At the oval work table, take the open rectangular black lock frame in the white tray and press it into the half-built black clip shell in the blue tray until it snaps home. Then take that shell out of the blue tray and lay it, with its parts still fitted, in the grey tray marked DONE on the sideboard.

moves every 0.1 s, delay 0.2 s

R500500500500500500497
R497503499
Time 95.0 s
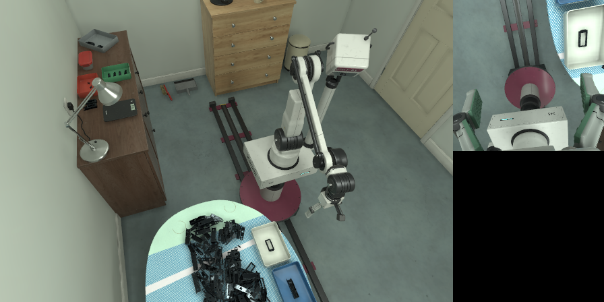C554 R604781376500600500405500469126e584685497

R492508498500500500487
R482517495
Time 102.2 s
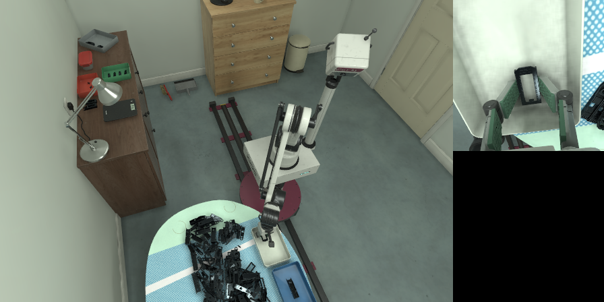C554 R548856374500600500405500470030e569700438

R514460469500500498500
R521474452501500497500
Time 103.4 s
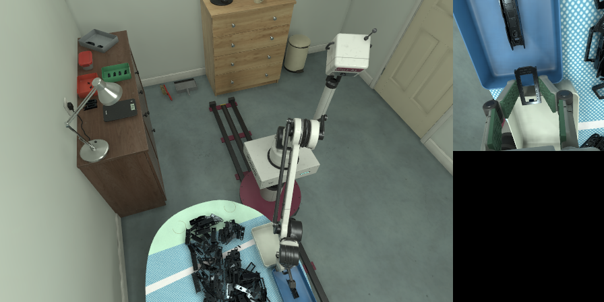C554 R568841328510599504405511470030e576708424

R516523462
R509524479
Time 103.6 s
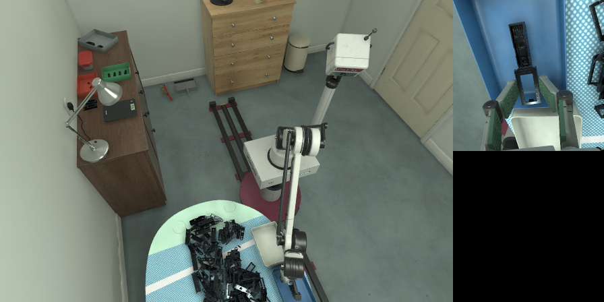C554 R573841317512599505405513470030e577713417

R504518491
R501510497500500500500
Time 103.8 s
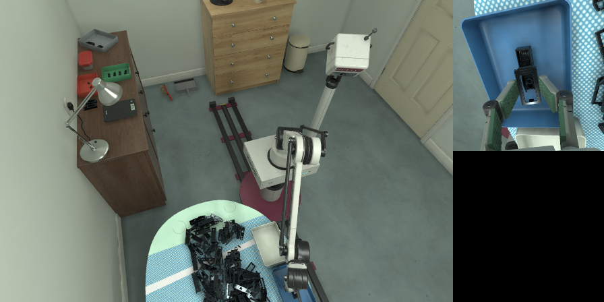C554 R576845309514599505406515470030e578719411

hold
hold
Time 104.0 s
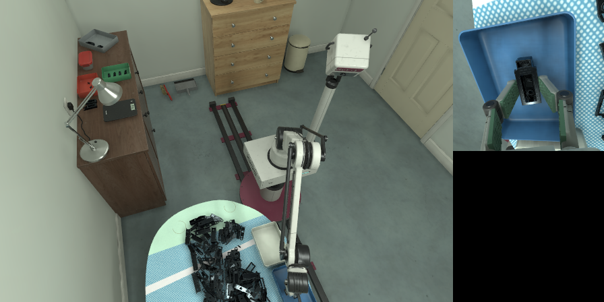C554 R577848307515599505406516470030e578721408

hold
hold
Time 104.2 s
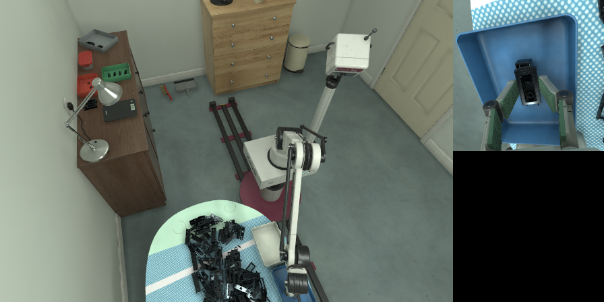C554 R577849307515599505406516470030e578722408

R501506501
R502511501
R502511501
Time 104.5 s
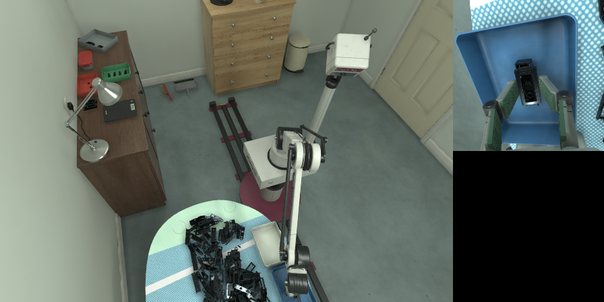C554 R577849307515599505406515470030e578722408

R502506501
R502502501
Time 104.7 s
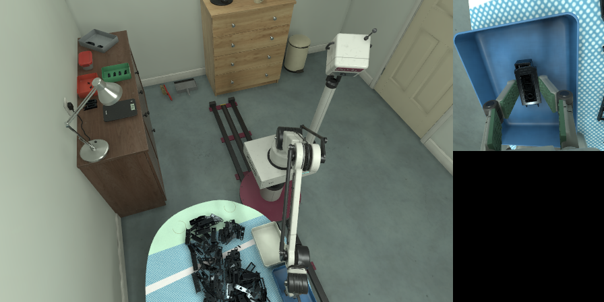C554 R577851307515599505406515470030e578722407

R503501501
R504500501
